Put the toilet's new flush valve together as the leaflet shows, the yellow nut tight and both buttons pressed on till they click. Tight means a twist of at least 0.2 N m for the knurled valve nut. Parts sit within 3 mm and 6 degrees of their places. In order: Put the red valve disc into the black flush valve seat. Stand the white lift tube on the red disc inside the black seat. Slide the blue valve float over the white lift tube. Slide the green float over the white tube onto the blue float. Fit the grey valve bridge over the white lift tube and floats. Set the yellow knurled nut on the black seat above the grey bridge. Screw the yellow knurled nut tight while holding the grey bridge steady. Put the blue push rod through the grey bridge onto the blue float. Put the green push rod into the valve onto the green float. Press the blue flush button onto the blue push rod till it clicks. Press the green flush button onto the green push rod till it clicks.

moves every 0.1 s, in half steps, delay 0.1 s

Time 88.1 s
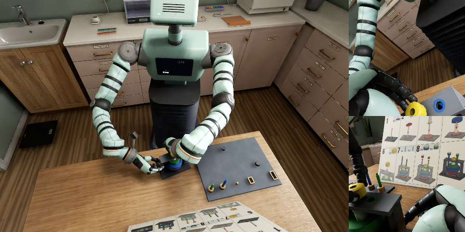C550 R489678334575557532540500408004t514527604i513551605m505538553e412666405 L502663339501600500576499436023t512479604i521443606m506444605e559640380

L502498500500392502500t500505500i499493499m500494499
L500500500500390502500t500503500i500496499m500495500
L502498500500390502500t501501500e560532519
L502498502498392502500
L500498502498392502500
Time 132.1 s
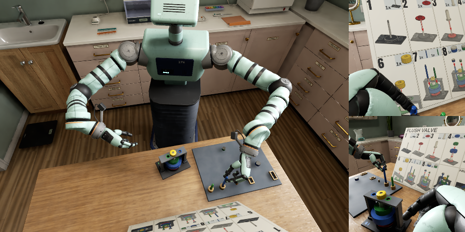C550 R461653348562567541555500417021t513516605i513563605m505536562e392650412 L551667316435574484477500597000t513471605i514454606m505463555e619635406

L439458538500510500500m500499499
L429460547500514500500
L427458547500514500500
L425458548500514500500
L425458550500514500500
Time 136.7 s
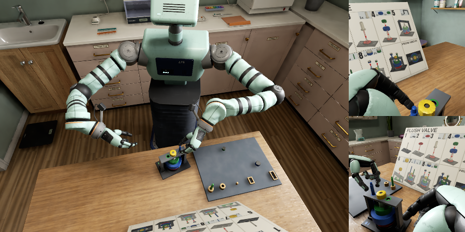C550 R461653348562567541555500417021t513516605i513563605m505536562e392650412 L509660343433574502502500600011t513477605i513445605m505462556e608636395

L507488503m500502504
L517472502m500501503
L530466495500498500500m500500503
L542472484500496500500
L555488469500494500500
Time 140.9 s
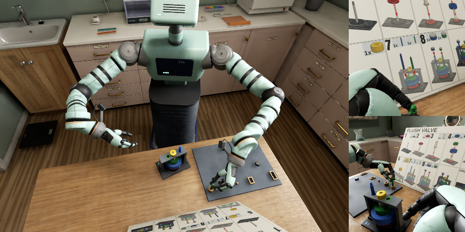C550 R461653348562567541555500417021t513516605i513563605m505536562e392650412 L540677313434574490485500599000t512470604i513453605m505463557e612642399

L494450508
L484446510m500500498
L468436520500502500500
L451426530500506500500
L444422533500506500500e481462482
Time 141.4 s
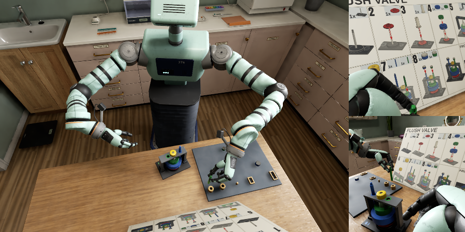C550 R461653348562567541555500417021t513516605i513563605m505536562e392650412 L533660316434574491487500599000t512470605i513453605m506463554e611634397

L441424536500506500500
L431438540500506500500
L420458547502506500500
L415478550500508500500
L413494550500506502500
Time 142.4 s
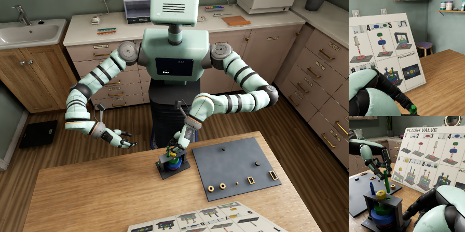C550 R461653348562567541555500417021t513516605i513563605m505536562e392650412 L497651337433574497495500600000t512470605i513453605m506463554e595630387

hold
hold
L500496502
L500498502
L501504504
L501508504
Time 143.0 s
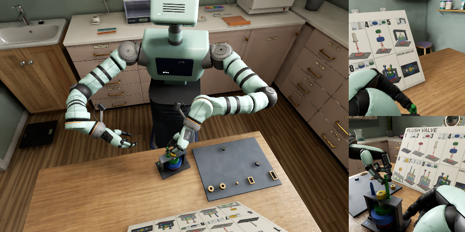C550 R461653348562567541555500417021t513516605i513563605m505536562e392650412 L497654337433574497495500600000t513469604i513453606m506463554e595632387

L503510503
L503508503
L501504504
hold
L500496502
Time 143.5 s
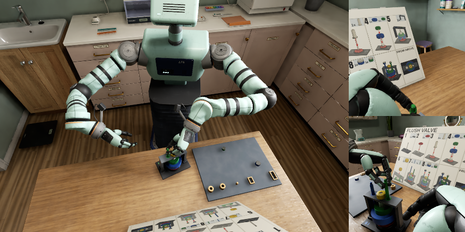C550 R461653348562567541555500417021t513516605i513563605m505536562e392650412 L497656338433574497495500600000t513469604i513453606m506463554e595633387

hold
L500498502
L502510502
L502520502498500500500
L502520502
L501514504
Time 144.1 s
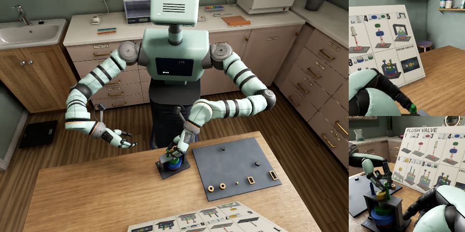C550 R461653348562567541555500417021t513516605i513563605m505536562e392650412 L497659337433574497495500600000t513469604i513453606m506463554e596635387

L501506504
L500500502500500502500
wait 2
Lt501494498i501506498
Lt500498499i500502499
Lt500501500i500499500
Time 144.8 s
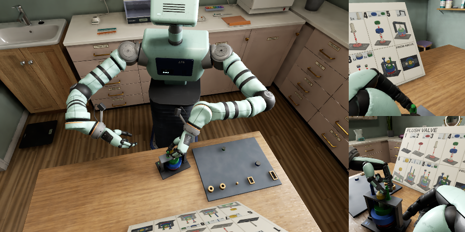C550 R461653348562567541555500417021t513516605i513563605m505536562e392650412 L497661337432574497495500600000t513470604i513453606m506463554e596637387

Lt500501500i500499500
Lt500502500i500498500
Lt500502500i499498500
Lt500505500i499494500m500500501
Lm500501504
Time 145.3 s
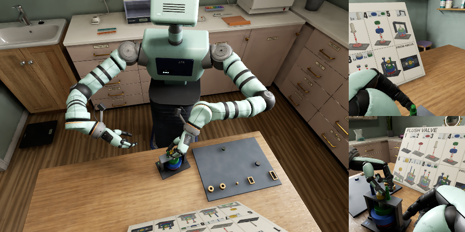C550 R461653348562567541555500417021t513516605i513563605m505536562e392650412 L497661337432574497495500600003t512472604i513450606m506463554e596637387

hold
Lm500502504
Lm500501503
Lm500501503
L503494503m500500502
L513480503
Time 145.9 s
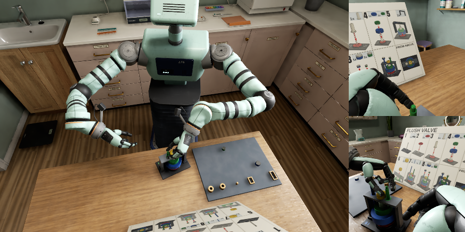C550 R461653348562567541555500417021t513516605i513563605m505536562e392650412 L497661337432574497495500600009t512476604i512445606m506465559e596637387

L526464504t500502500i500498500m500499501e518472506
L539460508498498500500t500507500i500493500
L553462508500494500500m500499501
L576468511500488500500m500499501
L597472513500482500500
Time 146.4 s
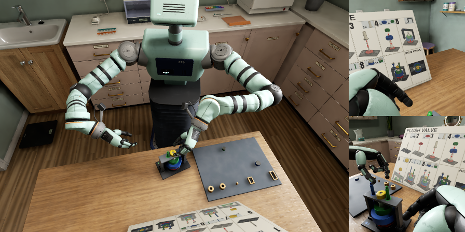C550 R461653348562567541555500417021t513516605i513563605m505536562e392650412 L508652338432574494492501600018t512482605i512439606m506464561e607629393

L606478515500480500500m500500501
L606486517500480500500
L606492517502482500500
L608496516502482500500
L608500514500480500500
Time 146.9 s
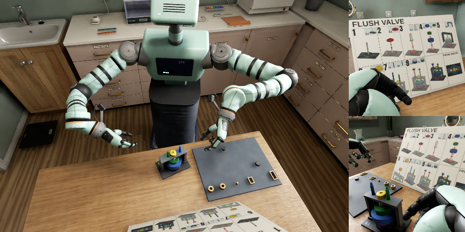C550 R461653348562567541555500417021t513516605i513563605m505536562e392650412 L537649342434573482473500596020t512483604i512438606m506464562e625621414

L606504515500480500500
L606512517500480500500
L604518515500480500500
L602526516502480500500
L600534514502480500500
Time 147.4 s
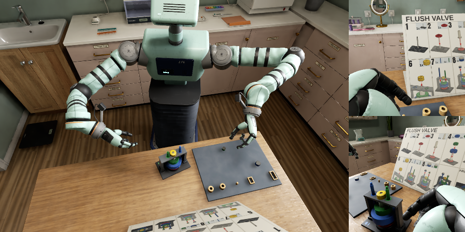C550 R461653348562567541555500417021t513516605i513563605m505536562e392650412 L567652345439573469455500589020t512483604i512438606m506464562e633609437

L598540515500480500500
L596546515500480500500
L593548514500480500500
L589550513500480500500
L569552507500482498500
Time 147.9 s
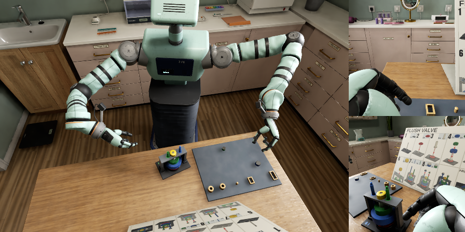C550 R461653348562567541555500417021t513516605i513563605m505536562e392650412 L594665348445572458439500579020t512483604i512438606m506464562e633602446

L545556500502486498500
L517548492
L495534489
L490516494
hold
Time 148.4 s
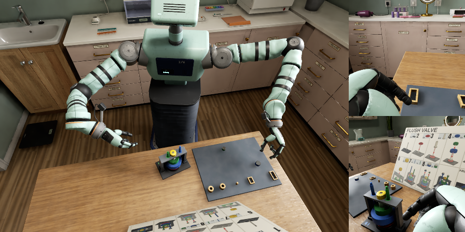C550 R461653348562567541555500417021t513516605i513563605m505536562e392650412 L602678346449573455433499575020t512483604i512438606m506464562e634609442

R499496504
hold
hold
hold
L490514494498498500500
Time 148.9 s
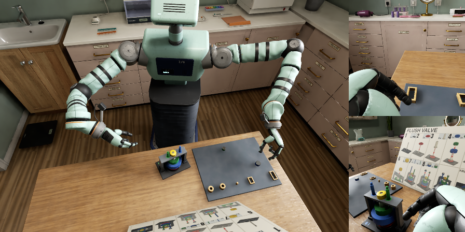C550 R461653348562567541555500417021t513516605i513563605m505536562e392650412 L602678346449573455433500574020t512483604i512438606m506464562e634609442

L483530487
L480532486
L481530488e500534471
L483526489e498528472
L486518493
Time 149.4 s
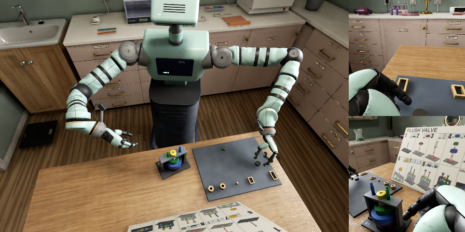C550 R462653348562567541555500417021t513516605i513563605m505536562e392650412 L597687342449572454433500574020t512483604i512438606m506464562e635618435

L493508497
hold
hold
Lt500501500
Lt500495500i500507500
hold
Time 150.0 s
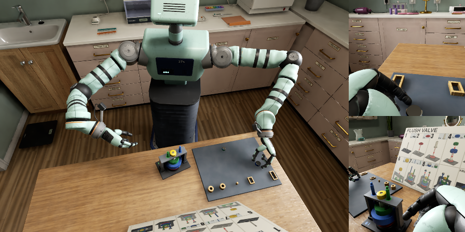C550 R461653348562567541555500417021t513516605i513563605m505536562e392650412 L596689341449572453433500574020t513483604i513438606m506464562e635619434

Li500507500
Lt499496500i500508499
Lt499496500i500508499
Lt499496500i500508499
Lt499499500i500502500
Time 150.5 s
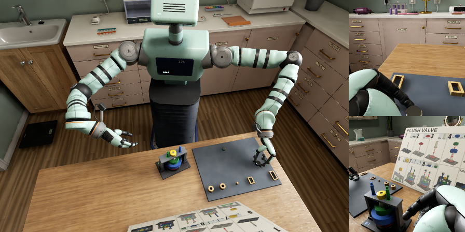C550 R461653348562567541555500417021t513516605i513563605m505536562e392650412 L596689341449572453433500574009t513477605i513447606m506464562e635619434

Lt500495498i501506498m500500499
Lt500493498i501507498m500500497
Lt500492498i501509498
Li501508498m500500497
Lm500500497
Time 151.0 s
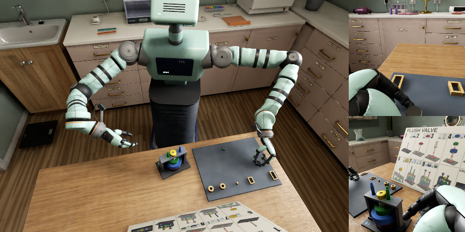C550 R461653348562567541555500417021t513516605i513563605m505536562e392650412 L596689341449572453433500574008t513477604i513448606m506464560e635619434

hold
hold
L497480503m500500497
L489460505
L464454504500508500500t500494499i501505498m500499498
L437456502500518500500t500495499i501504499m500499500
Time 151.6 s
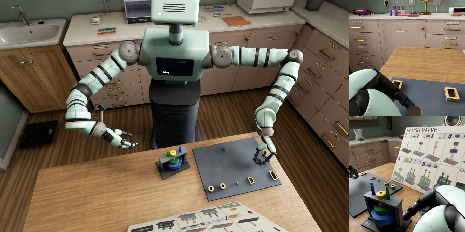C550 R462653348562567541555500417021t513516605i513563605m505536562e392650412 L592682341448573455434500575009t513477604i513448606m506463555e634616435

L416458501500522500500m500500501
L406458501500524500500m500500502
L402456502498524500500
L402456502498524500500t501494499i501506498
L402458502500526502500t501493499i501507498
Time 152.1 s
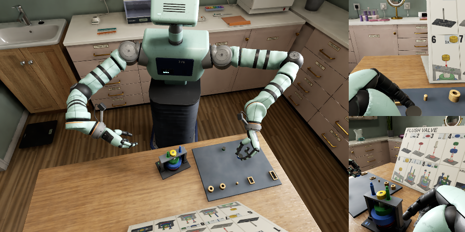C550 R461653348562567541555500417021t513516605i513563605m505536562e392650412 L569672342440573465450500587009t513477604i513448606m506463556e633618429

L404458501500526502500m500500499e481508451
L404456501500524500500t501492498i501508498e475506446
L402456502500524500500m500500498e468510440
L402456502498524500500e464508439
L402458502498524502500e460504439
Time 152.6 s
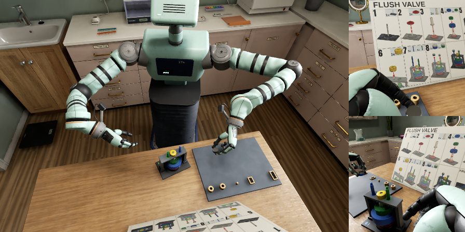C550 R461653348562567541555501417021t513516605i513563605m505536562e392650412 L542661342434573481472500596008t513476605i513448606m506463555e627620416

L402456502500524502500
L404460501500524500500
L406462501500524500500
L414468501498522500500
L443496503498514502500
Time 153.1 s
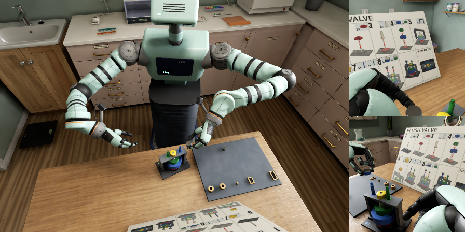C550 R461653348562567541555500417021t513516605i513563605m505536562e392650412 L512650343431573498497500600008t513476604i513448606m506463555e610620397

L476520503
L497516503t501494499i500507498
Lt501496499i500505498
L501498504500500500500m499500501
Lt501495499i501505499m499500502
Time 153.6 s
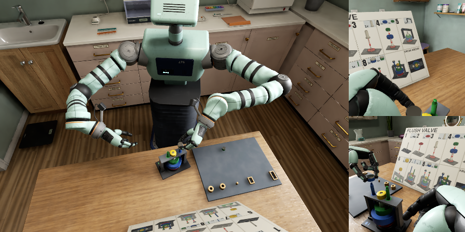C550 R461653348562567541555500417021t513516605i513563605m505536562e392650412 L509654343431572499499500600009t514477605i513448605m506463555e608622395

hold
L500502502
L501508504
L501508504
L501506504
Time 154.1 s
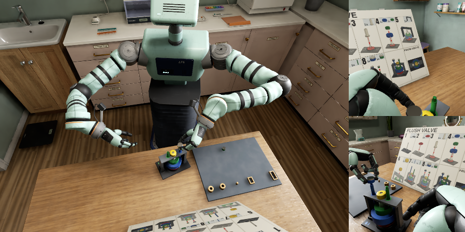C550 R461653348562567541555500417021t513516605i513563605m505536562e392650412 L509655343431572499499500600009t514477605i513448606m505463556e608624395

L500506502
L498504502
hold
L500498502
hold
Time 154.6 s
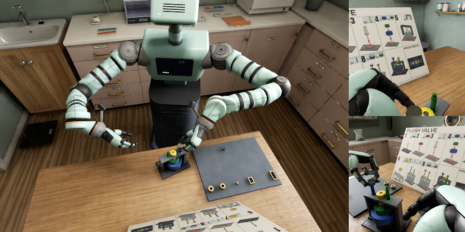C550 R461653348562567541555500417021t513516605i513563605m505536562e392650412 L509657343431572499499500600009t514477605i513448606m505463556e608625395

hold
Lt500493499i501507498
Lt500490498i501510497m500500499
Lm500500498
Lt500489497i501511496
L500500502m500500498
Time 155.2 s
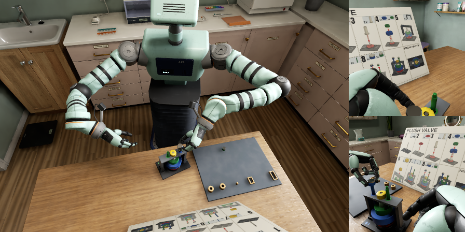C550 R461653348562567541555500417021t513516605i513563605m505536562e392650412 L509657343431572499499500600008t514476605i513448606m505463556e608625395

L500504502
L500504502
L502506502t501488497i502511497m500499499
L502508502t500486496i502513496
L502508502t500484495i503515495
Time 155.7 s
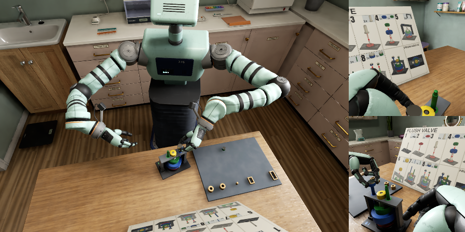C550 R461653349562567541555500417021t513516605i513563605m505536562e392650412 L509658343431572499499500600008t515476605i513448605m505462553e609626395

Lt500483494i503518493
Lt500481493i503520492
Lt500479493i503522491
hold
L500500502t499480493
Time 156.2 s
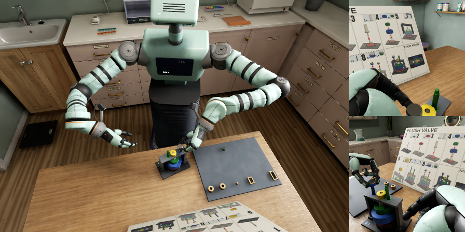C550 R461653348562567541555500417021t513516605i513563605m505536562e392650412 L509659343431572499499500600007t515475604i513449605m505462553e609626395

L500496502
L498492502
L498490502
L500490502t500482494i503518493
L501490504t500489497i502513496m500500499
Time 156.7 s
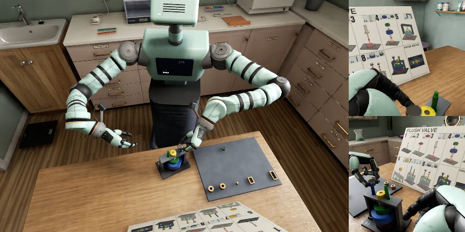C550 R461653348562567541555500417021t513516605i513563605m505536562e392650412 L509657343431572499499500600007t513475604i513449606m505462553e608625395

Lt500491498i501511497
L500496502
L500500502t501490497
L500502502
hold
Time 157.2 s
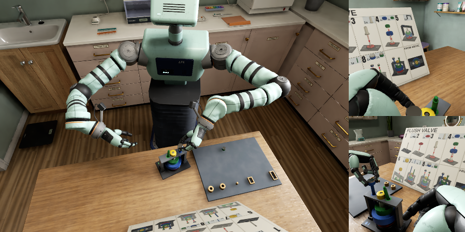C550 R461653348562567541555500417021t513516605i513563605m505536562e392650412 L509657343431572499499500600009t512477605i513449606m505462552e608625395

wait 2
Lt501491498i501509497
Lt500497499i500503499
Lt500501500i500499500
Lt500501500i500499500
Lt500502500i500498500
Lt500502500i500498500
Lt500505500i500494500m500500501
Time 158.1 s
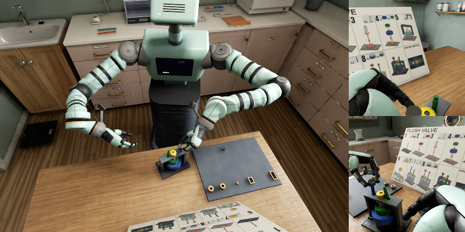C550 R461653348562567541555500417021t513516605i513563605m505536562e392650412 L509657343431572499499500600012t512478604i513446606m505462552e608625395

Lt500507500i500491499m500501504
Lt500505500i500493499m500503505
Lt500502500m500501507
L502496502i500499500
L511482504m500499505
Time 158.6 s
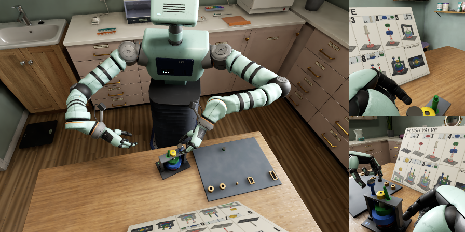C550 R461653348562567541555500417021t513516605i513563605m505536562e392650412 L509657343431572499499500600021t512484604i513438605m505464559e609625395

L524466505t501497500i500502500e513470513
L540470505500506498500t500496500i500503500
L555482508499512496500t501490498i501509498m500500499
L577504513499518494500t500499500i500501500m500500501
L592522518498524492500i500499500m500500501
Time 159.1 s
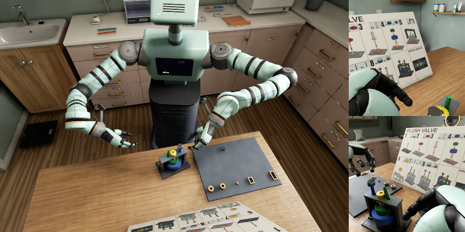C550 R461653348562567541555500417021t513516605i513563605m505536562e392650412 L522653345433574505508501600011t513478604i513443604m505464561e618618404

L597530519498526492500
L599532519498526492500
L599532519498528492500
L597532519500528490500
L597532521500528490500
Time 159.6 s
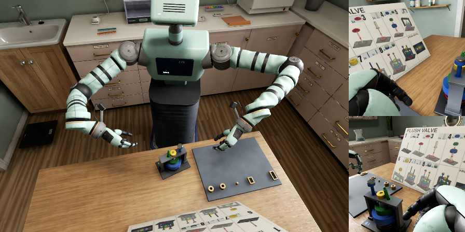C550 R461653348562567541555500417021t513516605i513563605m505536562e392650412 L550663350442579519532501595017t512481604i513440605m505464563e629618421

L595532521498528492500
L577538522499524494500
L550546521499520494500
L520544518501512496500
L497536513502504498500
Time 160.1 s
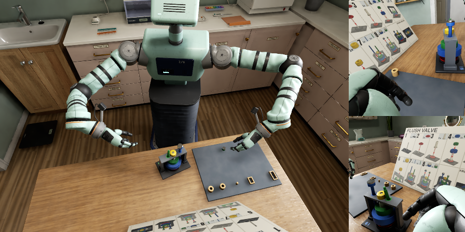C550 R462653348562567541555500417021t513516605i513563605m505536562e392650412 L568674355451583528550500587017t512481604i513440605m505464563e632621427

L492520508
hold
L499498504
hold
L498500502
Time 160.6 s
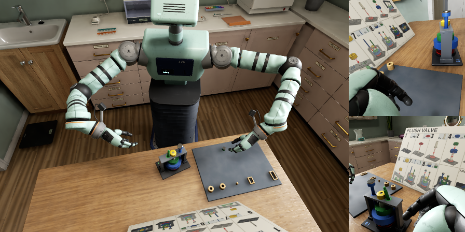C550 R461653348562567541555500417021t513516605i513563605m505536562e392650412 L567677356451583528550500586017t512481604i513440605m505464563e632622426

L493514506
L486528511
L482534512
L480534513
L484530512
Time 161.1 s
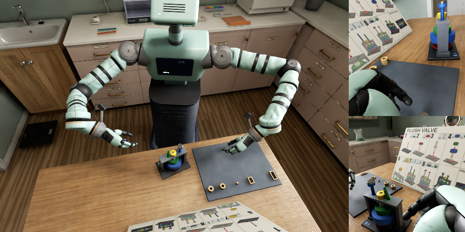C550 R461653348562567541555500417021t513516605i513563605m505536562e392650412 L563685358451583528550500586017t512481604i513440605m505464563e632626425

L490522509
L493510506
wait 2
Lt500498500i500501500
Lt500495500i500503500
hold
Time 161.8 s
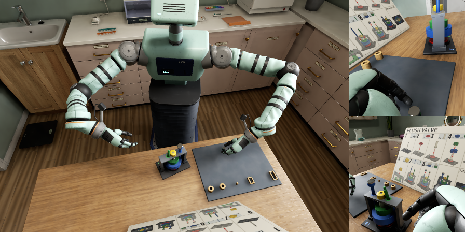C550 R461653348562567541555500417021t513516605i513563605m505536562e392650412 L562688359452583528550500586016t513480604i513440605m505464563e632627424

Lt499495500i499504500
Lt499495500
Li500504500
Lt499495500i500504500
Lt499495500i500504500
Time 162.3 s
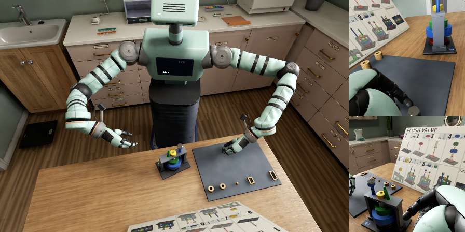C550 R461653348562567541555500417021t513516605i513563605m505536562e392650412 L562688359452583528550500586008t514475605i513445605m505464563e632627424

Lt499495499i500504500
Lt499494499i501505500
Lt499496499i501504499m500500499
Lt500493498i501507498m500500497
hold
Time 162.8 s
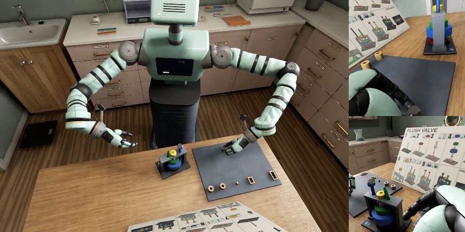C550 R461653348562567541555500417021t513516605i513563605m505536562e392650412 L562688359451583528550500586004t514472605i513448606m505464562e632627425

Lt500491498i501508498m500500497
Lm500500497
hold
hold
L498482502m500500497
L494462501
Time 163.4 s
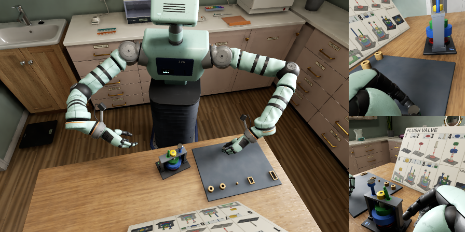C550 R461653348562567541555500417021t513516605i513563605m505536562e392650412 L562688359452583529550500586003t514471605i513448606m505463558e632627425

L483444496t500494498i501505498e497474495
L469434491500498500500t500495498
L454426488500496500500m500500501
L447418485
L445416484500496500500i500505499m500500502
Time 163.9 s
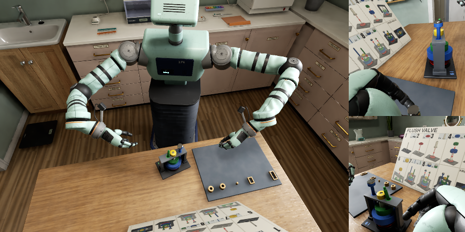C550 R461653348562567541555500417021t513516605i513563605m505536562e392650412 L552669356451583527549500587004t513472605i513448605m505463556e630620421

L443416482i500506499m500500501
L443414482498496500500t501493498
L441418483i501508498m500500499
L430438479500496502500t501492498
L419460475500496502500t501493499i501507498m500499498e449486436
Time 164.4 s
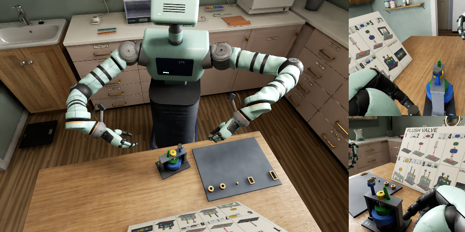C550 R461653348562567541555500417021t513516605i513563605m505536562e392650412 L537649351451583526546500589003t514471605i513448606m505463556e624616413

L409480471498496500500t500493498i501508498e442492433
L407494470498496500500
L405502470498496500500t500492498
L406506472498496500500
L412512473498496502500
